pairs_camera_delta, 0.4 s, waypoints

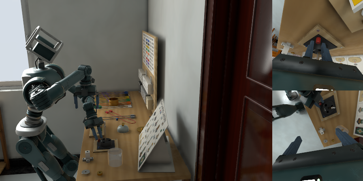R -279 90 1539, 1 96 29, 100 1 -5, 110. L -234 295 1695, 34 92 -20, 81 -18 56, 24. Base. Camera 805, -1 -96 -29

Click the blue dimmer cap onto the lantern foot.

R: position x=+0 y=+0 z=+0 rotation rx=+0.1 ry=-0.7 rz=-0.2 | L: position x=+12 y=-33 z=+42 rotation rx=+3.3 ry=-11.4 rz=-0.2 grip=+40 | base forward=+0 left=+0 turn_left=+0.0
